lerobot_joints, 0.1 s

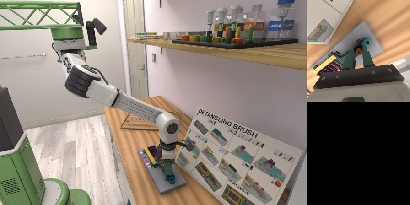R joints 88 89 -124 90 88 -56 -153, 653 -459 57, 0 0 -100, -42 -91 0, 25. Torso joints 535. Base. Camera 412 -997 620, 30 87 -38, 94 -34 -4
{"j1.pos": 87.7, "j2.pos": 88.6, "j3.pos": -124.0, "j4.pos": 89.6, "j5.pos": 88.5, "j6.pos": -56.0, "j7.pos": -152.6, "grip.pos": 26, "t1.pos": 535.1, "forward.pos": 0.0, "left.pos": 0.0, "turn_left.pos": 0.0}

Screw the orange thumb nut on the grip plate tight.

{"j1.pos": 87.8, "j2.pos": 88.7, "j3.pos": -123.9, "j4.pos": 89.6, "j5.pos": 88.5, "j6.pos": -56.2, "j7.pos": -157.9, "grip.pos": 16, "t1.pos": 535.0, "forward.pos": 0.2, "left.pos": -0.1, "turn_left.pos": 0.0}
